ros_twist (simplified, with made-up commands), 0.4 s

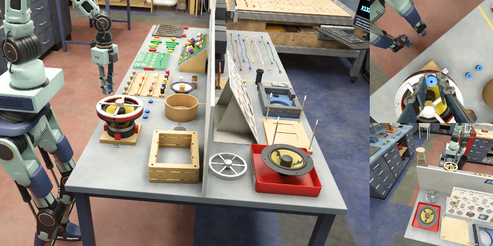R 334 64 189, 0 0 -100, 39 92 0, 23. Base. Camera 757 -1196 831, -6 85 -53, 99 10 4

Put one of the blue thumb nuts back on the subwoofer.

twist: {linear: {x: 0.006, y: -0.002, z: -0.010}, angular: {x: 0.00, y: 0.00, z: 0.00}}
gripper: {position: 0.019}
cmd_vel: {linear: {x: 0.000, y: 0.000}, angular: {z: 0.000}}
